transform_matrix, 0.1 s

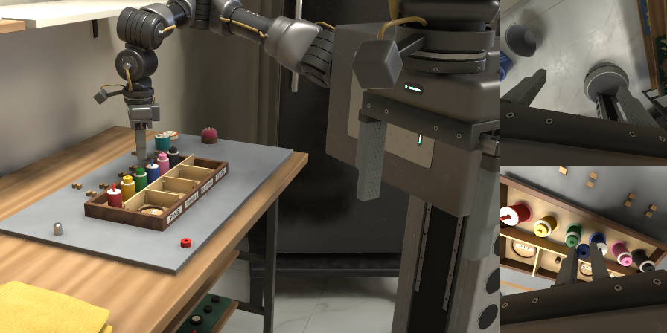R 430 -482 113, 0 0 -100, -27 -96 0, 19. L 498 406 352, 0 0 -100, 0 -100 0, 110. Camera 832 691 549, -48 -80 -36, -86 51 2
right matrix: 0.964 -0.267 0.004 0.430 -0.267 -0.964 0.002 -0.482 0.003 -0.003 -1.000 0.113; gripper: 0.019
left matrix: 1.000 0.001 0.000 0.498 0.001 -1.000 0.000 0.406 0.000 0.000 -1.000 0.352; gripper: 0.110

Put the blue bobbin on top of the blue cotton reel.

right matrix: 0.964 -0.266 0.000 0.403 -0.266 -0.964 0.001 -0.498 0.000 -0.001 -1.000 0.106; gripper: 0.000
left matrix: 1.000 0.000 0.000 0.499 0.000 -1.000 0.000 0.406 0.000 0.000 -1.000 0.352
